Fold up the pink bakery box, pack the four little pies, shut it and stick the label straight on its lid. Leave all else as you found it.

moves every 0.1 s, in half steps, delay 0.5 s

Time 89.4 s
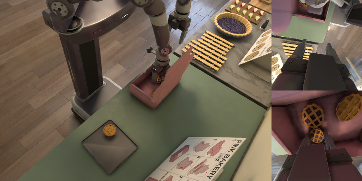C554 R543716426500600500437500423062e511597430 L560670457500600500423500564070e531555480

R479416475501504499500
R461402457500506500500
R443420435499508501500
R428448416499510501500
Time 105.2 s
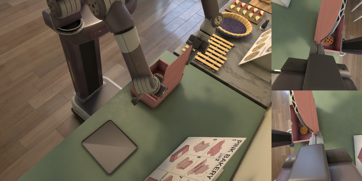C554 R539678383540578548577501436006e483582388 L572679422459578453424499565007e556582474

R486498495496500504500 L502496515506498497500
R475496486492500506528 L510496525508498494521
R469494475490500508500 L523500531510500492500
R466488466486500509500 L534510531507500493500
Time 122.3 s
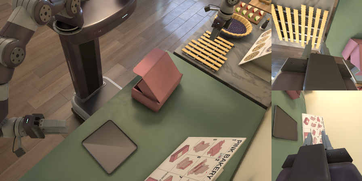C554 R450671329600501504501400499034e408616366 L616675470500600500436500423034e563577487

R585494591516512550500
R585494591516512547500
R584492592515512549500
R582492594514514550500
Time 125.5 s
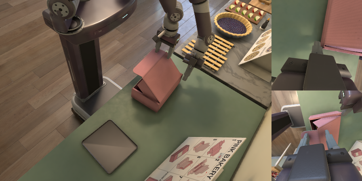C554 R545675433499600501582502443057e500566434 L577705419469580448417503555000e561604470

hold
hold
R481498515500502500536 L493498499500502500500
R466500526500504500500 L489498498500504500500
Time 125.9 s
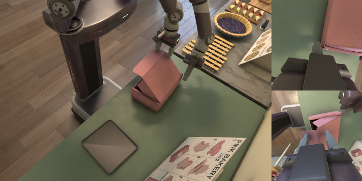C554 R545675433499600501582502443057e500566434 L578705418469580448417503555000e561604470

R471512520500502506500 L486496501
R488526508499500513500 L489496503501502499500
R501530499500500506500
R508528494500500492500
R509524490502500472500 L497498500
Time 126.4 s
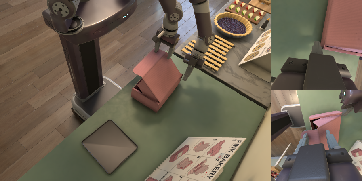C554 R543675435499600501582502442091e498565436 L577705418468580449417503556000e561604469

R511522488501500457500
R511518488498498460500
R512516490500498470500
R514514491500498476500
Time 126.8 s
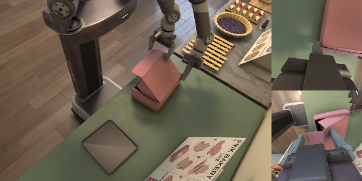C554 R541681436495600501581505442093e501569436 L576705419468580450418503557000e560603469

R516516488499498480500
R516518488499498486500
R511512491501500490500
R503504494501500496500
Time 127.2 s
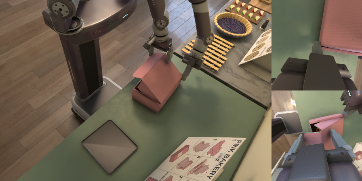C554 R543685434518598500581485443093e500567435 L576705418468580449418503557000e560603469

hold
hold
R508504491502498507500
R518510481501498511500
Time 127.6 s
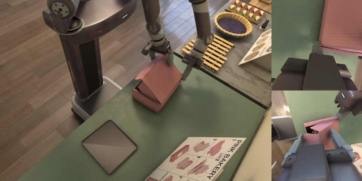C554 R547689432533594499578472444093e498572434 L576705418468580449418503557000e560603469

R519518482501500511500
R515520487500502508500
R507520495500502506500
R496516502500500506497
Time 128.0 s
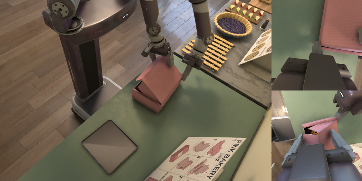C554 R547689431533594499578472444094e498573433 L576705418468580449418503557000e560603469

R492518506502500510508
R488518508503502514492
R486516509505502518504
R485514511507502522500
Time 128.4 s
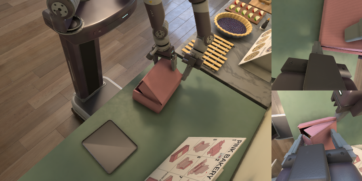C554 R551692428526596499580477444094e501577431 L576705418468580449418503557000e560603469

R485506511504502522496
R481504512504500522497
R475508515505500524500
R475512515505502524496
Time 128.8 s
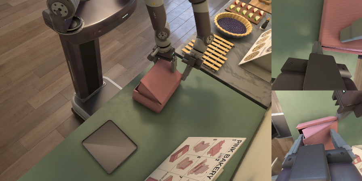C554 R550695428521598498581481444087e503580432 L575705419468580450418503557000e560603469

R478520512505502518500
R481528509
R483530506
R486528503
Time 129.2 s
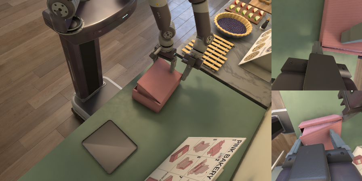C554 R549695430508600499582492443089e505581433 L575705419468580450418503557000e560603469

R489526503
R489520503
R489508503509500514508
R489496503
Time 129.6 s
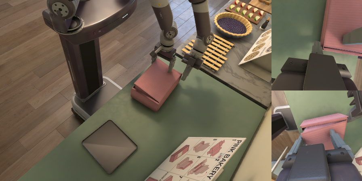C554 R547697432503600498582496442089e506583434 L575705419468580450418503557000e560603469

R489482503
R490474502
R496476499
hold
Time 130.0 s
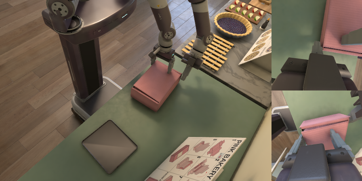C554 R547699432505600497581495442089e506584434 L575705419468580450418503557000e560603469

R496496502
hold
hold
hold
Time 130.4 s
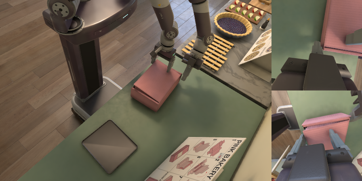C554 R546695432499600501582501442087e505581433 L576705419468580450418503557000e560603469

hold
hold
R496498502
hold
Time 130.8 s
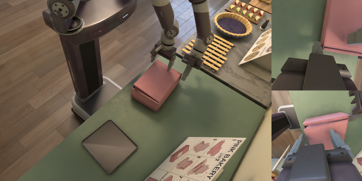C554 R545694432499600501582502442087e505581433 L576705419468580450418503557000e560603469

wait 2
R492488500
R484480499499500499460
R476488497499500499460
R470504494500500500460
R474520493501500501469
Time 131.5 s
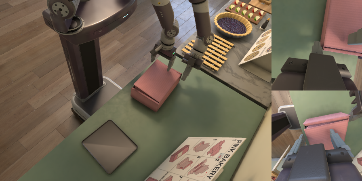C554 R545694432499600501582502442087e505581434 L576705419468580450418503557000e560603469

R484530491
R493532493
R494528497
R497520500
